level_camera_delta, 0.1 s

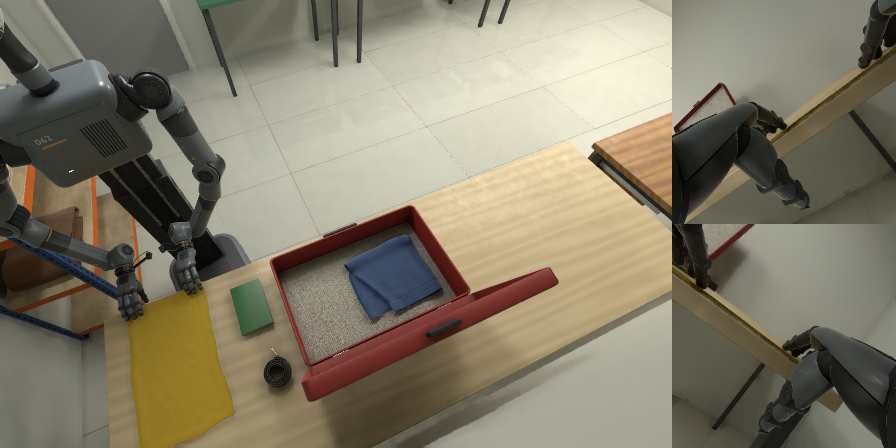R -774 1196 401, 27 73 -62, 29 -68 -67, 96, tips 17 -13 122, 29 106 124, 6 107 125, -18 107 121. L -596 1191 483, 27 74 -61, -30 67 68, 96, tips 17 13 122, 28 -99 125, 6 -107 125, -18 -107 121. Base. Camera 1172, -3 85 53, 100 4 0

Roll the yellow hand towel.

R497501507500500500499t500500500i500498501m500497501r500500500 L498501508501500500499t500500501i499508502m500501500r500501500 B500500500
